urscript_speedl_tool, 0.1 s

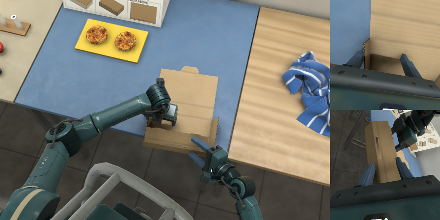R 63 1117 357, -62 36 69, 13 -83 54, 54. L -49 1168 481, 0 100 6, 96 2 -26, 84. Base. Camera 1184, -3 91 40, 100 3 0

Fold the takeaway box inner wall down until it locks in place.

speedl(in_tool([0.000, 0.000, 0.000, 0.00, 0.00, 0.00]), a=5) # right
rq_move(130) # right
speedl(in_tool([0.000, 0.000, 0.000, 0.00, 0.00, 0.00]), a=5) # left
rq_move(60) # left
set_base([0.000, 0.000, 0.00])
